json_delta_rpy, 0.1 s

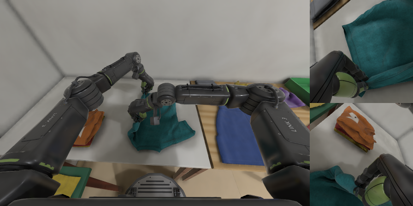R 387 88 849, 2 12 -99, 19 97 13, 0, tips 16 34 123, 21 48 125, 5 46 125, -13 47 122, -28 49 109. L 616 64 819, -2 27 -96, -10 96 27, 0, tips 14 -39 125, 21 -52 126, 3 -51 126, -13 -47 121, -28 -49 109. Base. Camera 102 0 1296, 66 0 -75, 0 -100 0

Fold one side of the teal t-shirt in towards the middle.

{"right": {"position": {"x": -0.5, "y": -6.1, "z": -3.9}, "rotation": {"roll": 0.7, "pitch": -0.2, "yaw": 0.9}}, "left": {"position": {"x": -0.2, "y": -2.3, "z": -1.0}, "rotation": {"roll": 0.8, "pitch": 0.0, "yaw": -0.5}}}
